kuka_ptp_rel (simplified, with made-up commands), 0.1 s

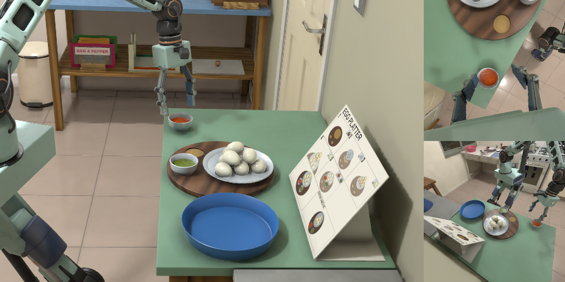R joints -88 51 -33 78 17 59 87, 291 530 96, 16 -8 -98, -50 -87 -1, 91. Torso joints 261. Camera 764 -946 819, -21 85 -48, 96 26 5

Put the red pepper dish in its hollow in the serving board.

PTP_REL {A1 2.21, A2 1.91, A3 1.58, A4 -3.28, A5 2.05, A6 1.60, A7 -0.01}
